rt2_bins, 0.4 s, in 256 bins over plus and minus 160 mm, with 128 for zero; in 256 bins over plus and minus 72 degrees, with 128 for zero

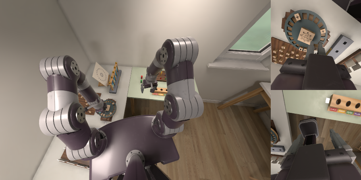R 357 -208 1008, 0 0 -100, 0 -100 0, 94. L 297 181 918, 0 0 -100, -100 5 0, 16. Base. Camera 7 -16 1646, 50 -12 -86, -23 -97 0

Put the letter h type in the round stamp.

0 128 128 128 128 128 128 0 111 120 121 128 128 122 255 128 128 128
